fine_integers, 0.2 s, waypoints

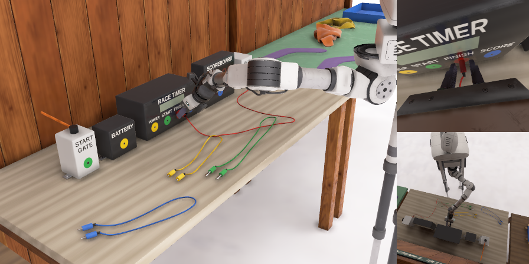R 895 -155 50, 63 -28 -73, -40 -92 1, 30. Base. Camera 400 1401 781, 24 -86 -45, -97 -25 -4
89474,-15529,5031,27225,-5698,10789,3010,0,0,0

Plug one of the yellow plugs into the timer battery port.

88978,-15231,5631,27374,-5356,10849,3010,5,-1,1
